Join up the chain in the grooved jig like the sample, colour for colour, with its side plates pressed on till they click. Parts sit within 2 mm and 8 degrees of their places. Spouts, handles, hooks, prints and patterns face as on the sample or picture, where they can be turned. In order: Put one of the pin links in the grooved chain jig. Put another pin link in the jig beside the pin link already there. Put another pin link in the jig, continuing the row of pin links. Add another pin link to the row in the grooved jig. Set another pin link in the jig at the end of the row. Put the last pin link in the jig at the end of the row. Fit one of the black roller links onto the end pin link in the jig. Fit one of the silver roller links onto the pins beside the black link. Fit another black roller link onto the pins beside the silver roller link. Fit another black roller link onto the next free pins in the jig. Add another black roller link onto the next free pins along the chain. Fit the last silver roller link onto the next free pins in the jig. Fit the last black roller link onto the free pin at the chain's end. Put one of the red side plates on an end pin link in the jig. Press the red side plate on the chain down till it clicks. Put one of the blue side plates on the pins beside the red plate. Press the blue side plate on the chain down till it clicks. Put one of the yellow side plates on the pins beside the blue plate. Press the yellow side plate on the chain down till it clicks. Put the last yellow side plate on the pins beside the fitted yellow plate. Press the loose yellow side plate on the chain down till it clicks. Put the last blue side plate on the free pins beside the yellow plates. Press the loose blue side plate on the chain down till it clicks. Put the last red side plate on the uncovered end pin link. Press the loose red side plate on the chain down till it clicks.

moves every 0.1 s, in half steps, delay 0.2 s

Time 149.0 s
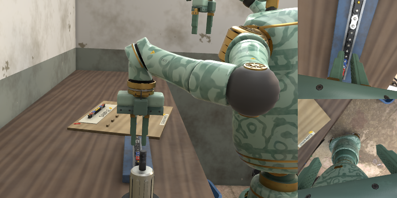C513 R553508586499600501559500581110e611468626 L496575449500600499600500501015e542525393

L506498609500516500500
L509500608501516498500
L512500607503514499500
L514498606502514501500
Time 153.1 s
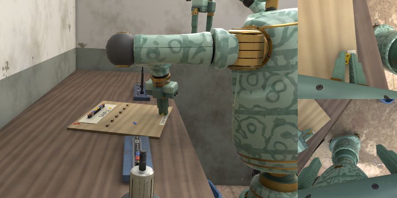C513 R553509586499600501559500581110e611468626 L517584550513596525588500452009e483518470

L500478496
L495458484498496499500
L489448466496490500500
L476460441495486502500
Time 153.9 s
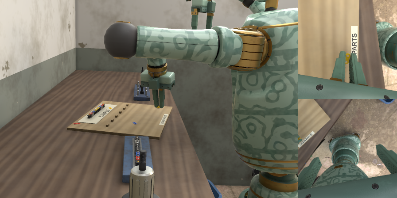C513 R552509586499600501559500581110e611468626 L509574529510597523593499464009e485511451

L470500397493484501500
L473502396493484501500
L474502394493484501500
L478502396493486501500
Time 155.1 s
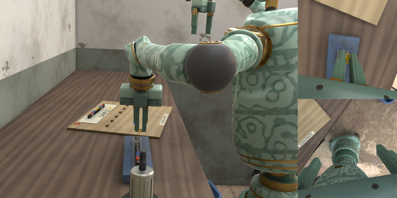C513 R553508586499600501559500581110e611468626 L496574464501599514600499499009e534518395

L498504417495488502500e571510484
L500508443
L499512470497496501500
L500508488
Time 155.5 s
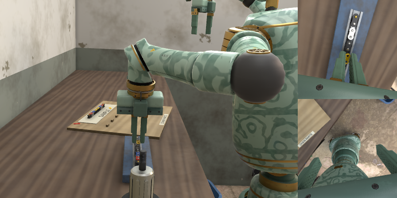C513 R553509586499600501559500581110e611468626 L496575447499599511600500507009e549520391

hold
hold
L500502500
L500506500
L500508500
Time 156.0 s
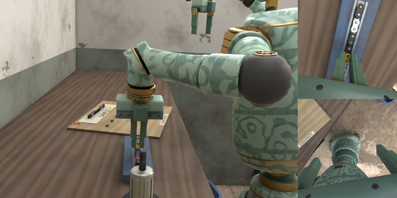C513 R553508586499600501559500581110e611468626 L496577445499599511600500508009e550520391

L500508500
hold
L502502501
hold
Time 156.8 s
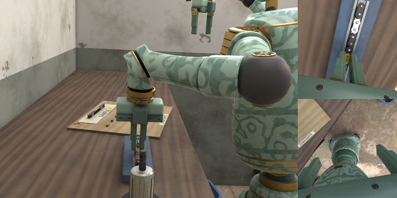C513 R553509586499600501559500581110e611468626 L496578445499599510600500508014e550520391

hold
L500498500497500501500
L501496498487500499500
L501494494480500498500
L500494496485500498500
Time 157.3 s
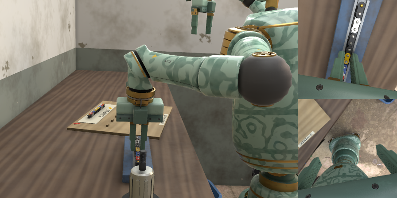C513 R553508586499600501559500581110e611468626 L496578445499600506600501508013e548519391

hold
hold
hold
L500500500500500500495
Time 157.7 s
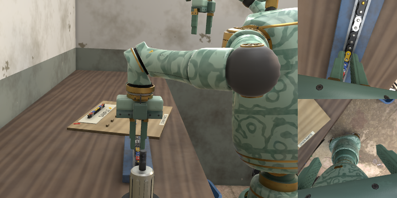C513 R552509586499600501559500581110e611468626 L496577444500600500600500508013e545517391

hold
hold
hold
L502502501
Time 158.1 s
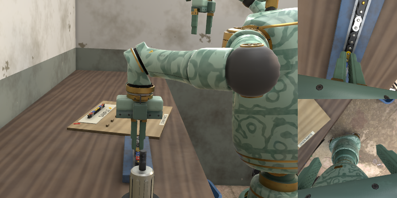C513 R552509586499600501559500581110e611468626 L496577444500600500600500508007e545517392

L503510499
L501516498e499508502
L501520498e499514502
L501524498e500506500
Le500502500
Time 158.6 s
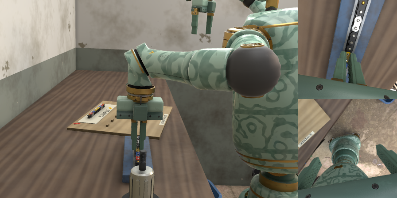C513 R553508586499600501559500581110e611468626 L496578444499600499600501508007e545518392

hold
hold
hold
L501510498
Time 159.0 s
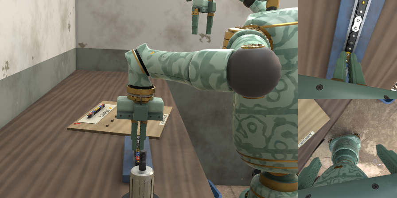C513 R553509586499600500559500581110e611468626 L496578444499600499600501508007e545518392

L500496500501500498507
L498484512501498498500
L495474529
L487480557500498500500e438494516
L477494583500496500500e407498531
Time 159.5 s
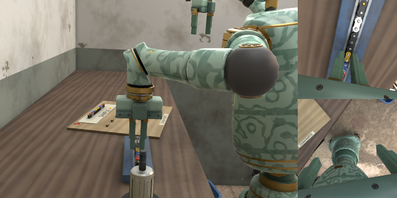C513 R553508586499600501559500581110e611468626 L495575447500600500600500509014e542516392

L472500599500494500500
L473500606500494500500
L472498608500494500500
L472498608502494501500
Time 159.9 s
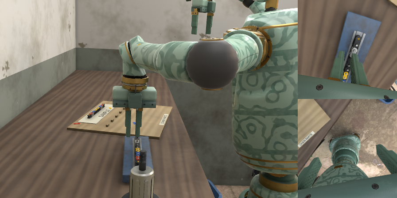C513 R552509586500600501559500581110e611468626 L490575465500600499599500512014e519515402

L472498608502494501500e409490587
L472498608502494501500
L469496609502494501500
L472500608500494500500
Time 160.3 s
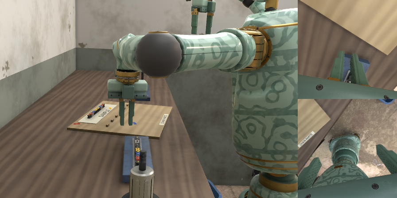C513 R552508586499600501559500581110e611468626 L484574489500600499599500517014e498513421

L472500608500494500500
L470498607502494501500
L470498607
L470498607502496501500
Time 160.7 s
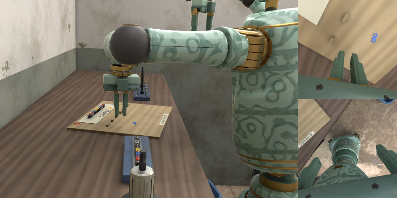C513 R552509586499600501559500581110e611468626 L477574515500600499598500522014e486512445

L469498609502494501500
L469498609501494503500
L470498607503494504500
L471498605503494502500
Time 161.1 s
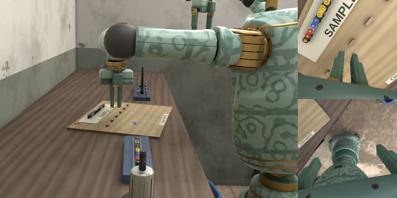C513 R552509586499600501559500581110e611468626 L471574539500600499597500525014e483512469

L473504595502494501500
L476510580
L482518549501498503500
L490522517
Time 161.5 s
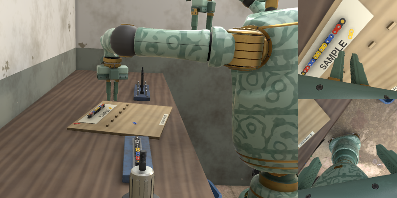C513 R552509586499600501559500581110e611468626 L466576560500600499596500529014e487514492

L495514502503498502500
hold
hold
hold
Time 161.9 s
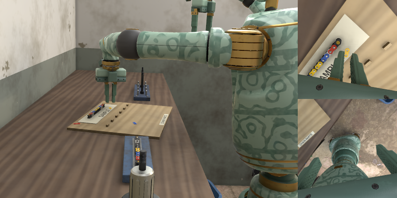C513 R552508586499600501559500581110e611468626 L464579563499600500595501530014e487516494

L501504498
L501508498
L501514498
L500518500
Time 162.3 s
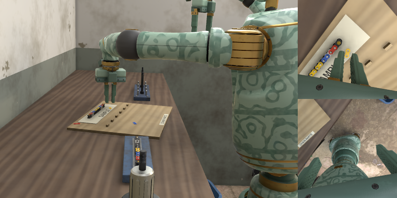C513 R552509586499600501559500581110e611468626 L464580563499600500595501530014e487517494

L500520500
L503516499
L503510499
L500504500
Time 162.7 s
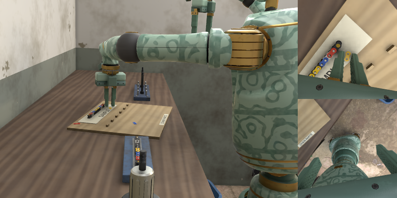C513 R552509586500600501559500581110e611468626 L465584563499600500595501530014e488519495

L500502500
hold
L500500500500500500496
hold
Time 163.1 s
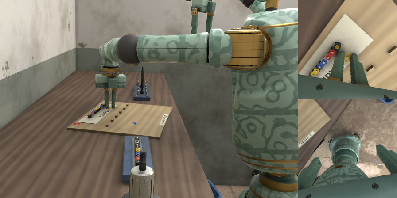C513 R553508586499600501559500581110e611468626 L465585563499600500595501530014e488519495

hold
L501500498500500500497
L501500498502500501500
L499502497515500506500
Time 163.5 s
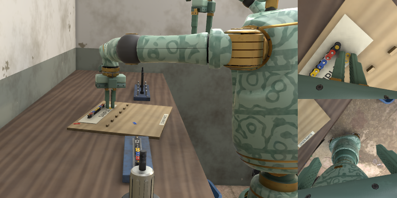C513 R552509586499600501559500581110e611468626 L465585563499600500595501530010e488519495

L499500497529500509500
L499500497535500510500
L501502498535500510500
L501502498521500507500
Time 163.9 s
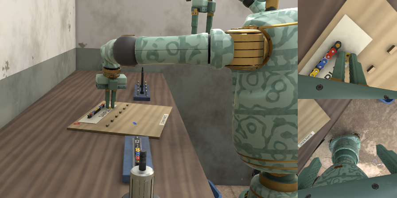C513 R553508586499600501559500581110e611468626 L464584563493598517595501530010e485521483

hold
hold
L503492499
L501478498
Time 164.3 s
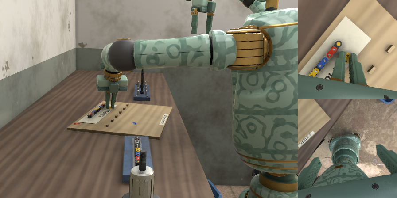C513 R553509586499600501559500581110e611468626 L465584562490596527595501530010e484522477

L501458494
L507450483500502500500
L513462459498504499500
L519482433496504500500
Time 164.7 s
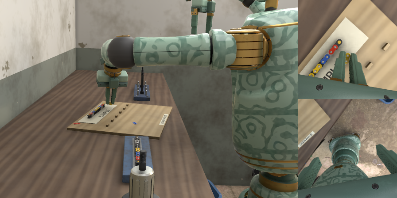C513 R552509586499600501559500581110e611468626 L465576561490596527595501530010e483519475

L523492412496504500500e501484420
L528498399494506499500
L530500396495506497500
L531502394495506497500
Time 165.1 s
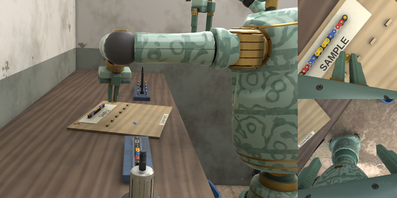C513 R552509586499600501559500581110e611468626 L471574541491597524597502526010e484515459

L531502394492508498500
L530502396492508498500
L529500395494506499500
L529500395494506499500
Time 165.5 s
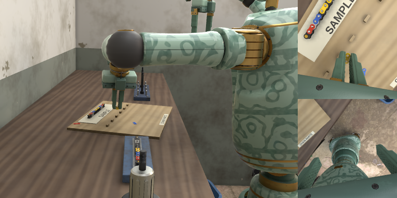C513 R552509586500600500559500581110e611468626 L476574521493598521598502521010e489515438

L531502394495506497500
L531502394493506496500
L529502395492506498500
L529502395494506499500
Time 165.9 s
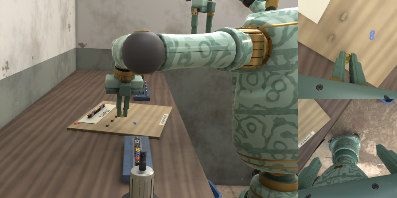C513 R552509586500600501559500581110e611468626 L483574495495598517599502517010e501514418

L531500394495506497500
L531500394495506497500
L530502396494508499500e597500441
L528502396494508499500e598502451
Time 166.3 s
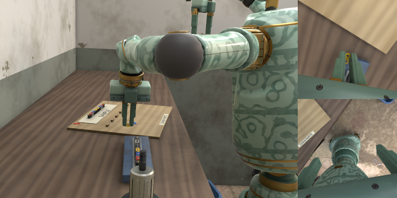C513 R552509586500600501559500581110e611468626 L490574473497599513599501512010e520513402

L527502405495506497500e592500462
L524502420495504497500e580502471
L517508445e551504487
L507512472497502498500
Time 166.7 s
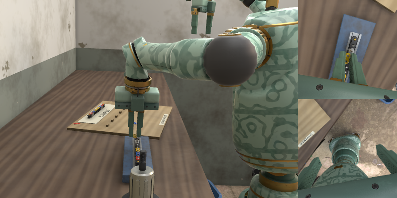C513 R553509586499600501559500581110e611468626 L495575455498599511600501508010e540514393

L502508488
hold
hold
hold
